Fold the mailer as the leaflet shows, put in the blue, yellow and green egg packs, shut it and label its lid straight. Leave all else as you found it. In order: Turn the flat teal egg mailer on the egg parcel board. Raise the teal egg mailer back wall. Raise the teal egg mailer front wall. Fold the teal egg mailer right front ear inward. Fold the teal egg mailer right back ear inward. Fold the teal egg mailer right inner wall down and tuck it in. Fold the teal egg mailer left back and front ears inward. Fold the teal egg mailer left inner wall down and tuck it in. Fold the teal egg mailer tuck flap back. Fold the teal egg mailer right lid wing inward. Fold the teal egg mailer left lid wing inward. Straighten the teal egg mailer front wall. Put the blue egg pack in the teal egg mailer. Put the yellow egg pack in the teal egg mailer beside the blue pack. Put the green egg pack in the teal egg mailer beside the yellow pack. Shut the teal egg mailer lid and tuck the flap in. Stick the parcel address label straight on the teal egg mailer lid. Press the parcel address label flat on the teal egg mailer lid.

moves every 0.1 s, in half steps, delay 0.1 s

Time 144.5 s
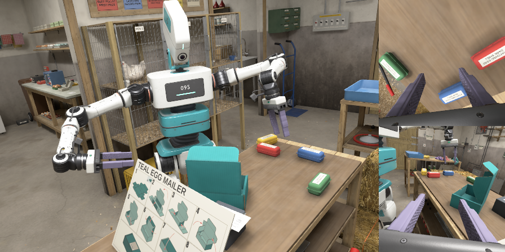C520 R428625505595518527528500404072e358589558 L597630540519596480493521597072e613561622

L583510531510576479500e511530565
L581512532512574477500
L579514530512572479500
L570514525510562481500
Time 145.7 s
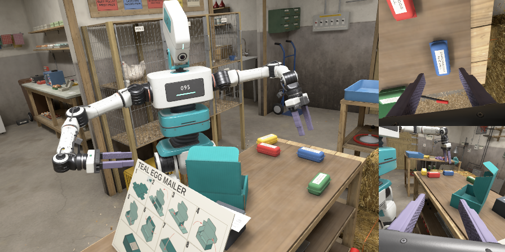C520 R428625505595518527528500404072e358589558 L625635550523594474575500566072e615574643

L511560487500500500500
L513572487
L511570491
L507560493
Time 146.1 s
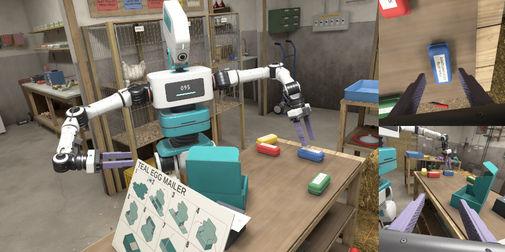C520 R428625505595518527528500404072e358589558 L628649548523594475575500567069e615574639

L502548496
L500538498
L500520500e502512498
L500506500
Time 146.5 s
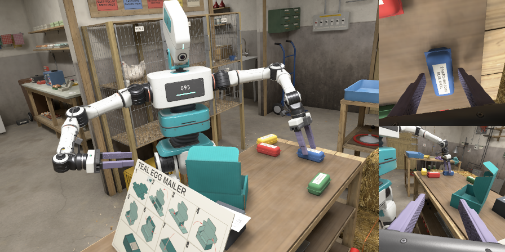C520 R428625505595518527528500404072e358589558 L628659547523594475575500567069e615575636

hold
L500498500500500500497
L500500500
hold
hold
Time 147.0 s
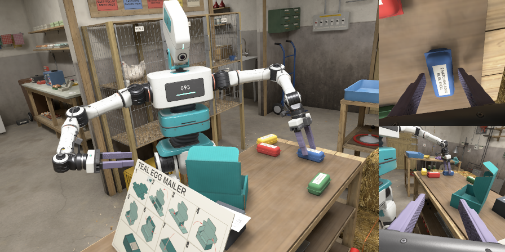C520 R428625505595518527528500404072e358589558 L628659547523594475575500567069e615576637

L500500500500500500497
hold
L500500500500500500497
hold
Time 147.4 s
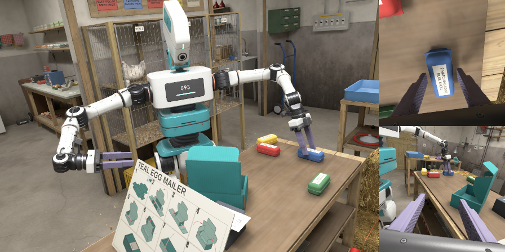C520 R428625505595518527528500404072e358589558 L628659547523594475575500567063e615576637

L500500500500500500497
hold
L500500500500500500497
hold
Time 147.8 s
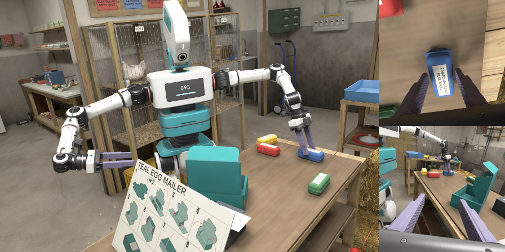C520 R428625505595518527528500404072e358589558 L628659547523594475575500567057e615576637

L500500500500500500497
hold
L500500500500500500497
hold
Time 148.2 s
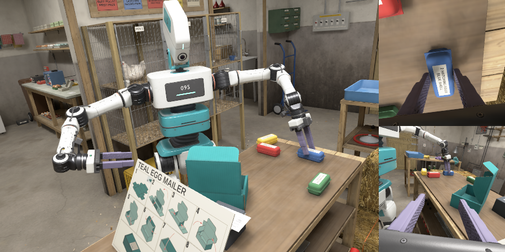C520 R428625505595518527528500404072e358589558 L628659547523594475575500567048e615576637

L500500500500500500497
hold
hold
L500500500500500500497
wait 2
L500476500
L500450500
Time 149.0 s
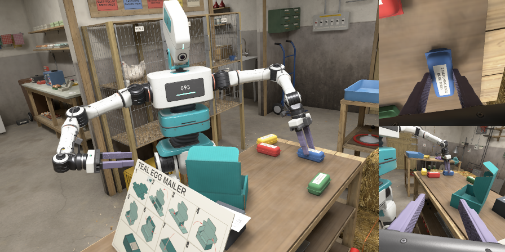C520 R428625505595518527528500404072e358589558 L628658547523594475575500567046e615576637

L490428497500502500500
L477420492500506500500
L448428479500514500500
L417444467500520500500
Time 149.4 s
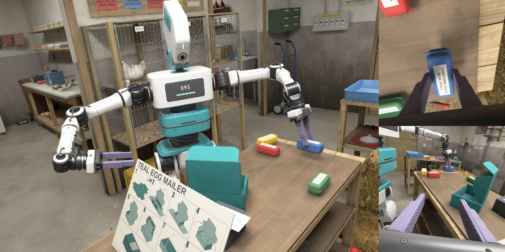C520 R428625505595518527528500404072e358589558 L625643546522594474577500564046e615574637

L397458461500524500500e498472458
L390464457500526500500
L388468456500528500500
L386472458500528500500
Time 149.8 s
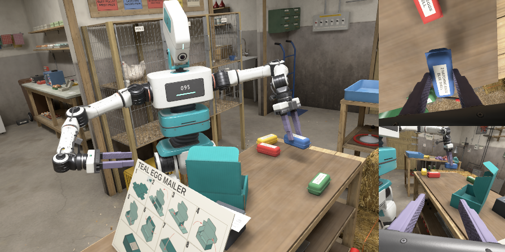C520 R428625505595518527528500404072e358589558 L602634537517594470587500549046e615568626

L384476458500528502500
L384480458500528502500e479466428
L384484458498528502500e473464427
L383486460498530500500
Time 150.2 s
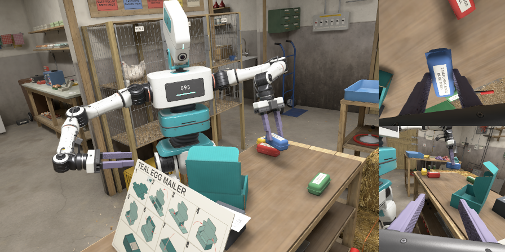C520 R428625505595518527528500404072e358589558 L580629529511594468595500531046e612563615

L383492460500530500500
L383496460500528502500
L384500458500528502500
L381504460500528502500e444486422
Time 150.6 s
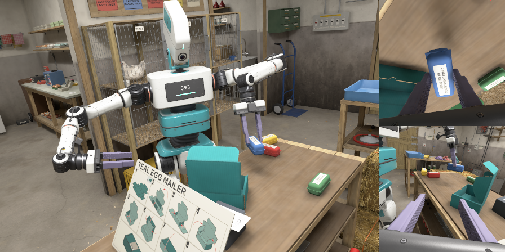C520 R428625505595518527528500404072e358589558 L550627519503594466600500507046e600557592

L381508460498528500500e437490423
L383510460498528500500e435498427
L389516465500528502500e434506433
L397518465500526502500
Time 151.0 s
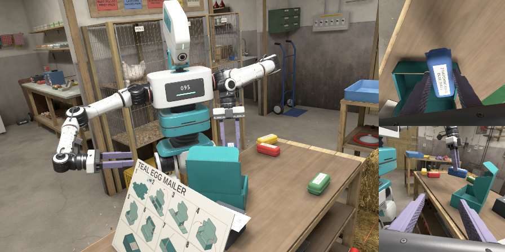C520 R428625505595518527528500404072e358589558 L524630511496594467599500486046e585556576

L418514474498520502500
L440510480498514502500
L469504489498508500500
hold
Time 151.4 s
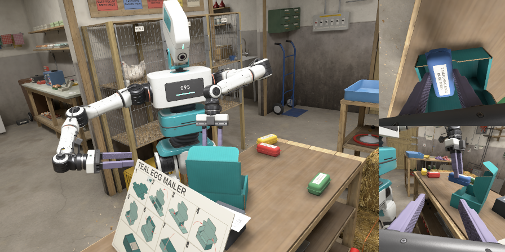C520 R428625505595518527528500404072e358589558 L508633506490594468596500472046e576558568

hold
hold
hold
hold
